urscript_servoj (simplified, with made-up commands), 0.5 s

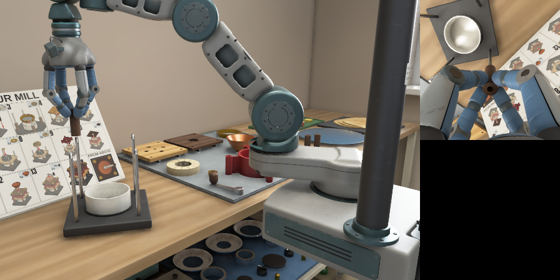R joints -27 -15 33 51 0 96 42, 543 383 242, 0 0 -100, 100 0 0, 15, tips 0 -17 158, 17 0 157, 0 18 157, -17 0 158. Torso joints 587. Base. Camera -274 786 397, 67 -70 -26, -72 -69 0
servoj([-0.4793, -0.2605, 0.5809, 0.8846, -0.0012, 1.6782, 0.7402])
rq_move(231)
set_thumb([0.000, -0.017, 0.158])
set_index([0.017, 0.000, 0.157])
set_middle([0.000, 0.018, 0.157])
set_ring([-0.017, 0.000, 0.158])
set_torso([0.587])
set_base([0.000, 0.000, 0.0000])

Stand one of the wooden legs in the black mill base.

servoj([-0.4700, -0.2718, 0.5749, 0.9270, 0.0007, 1.6417, 0.7409])
rq_move(255)
set_thumb([0.000, -0.009, 0.154])
set_index([0.005, 0.001, 0.151])
set_middle([-0.001, 0.005, 0.151])
set_ring([-0.003, 0.001, 0.151])
